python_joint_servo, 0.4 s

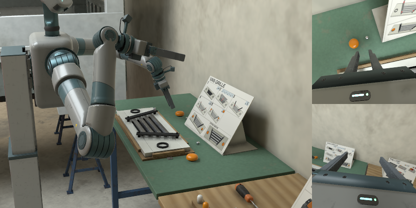R joints 11 65 57 142 -95 91 25, 436 -464 513, 94 15 -29, 17 -98 5, 128. L joints 79 44 -93 103 -120 69 60, 688 232 74, 38 -4 -92, -9 -100 0, 37. Torso joints 816. Base. Camera -61 -1851 816, 29 90 -32, 95 -30 -1
right.servo_j([0.198, 1.137, 0.994, 2.476, -1.663, 1.582, 0.428])
right.gripper.move(0.128)
left.servo_j([1.374, 0.771, -1.628, 1.802, -2.097, 1.198, 1.046])
left.gripper.move(0.037)
torso.move(0.816)
base.move(0.000, 0.000, 0.000)

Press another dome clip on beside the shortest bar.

right.servo_j([0.199, 1.138, 0.998, 2.476, -1.659, 1.584, 0.428])
left.servo_j([1.377, 0.598, -1.625, 1.456, -1.950, 1.138, 0.782])
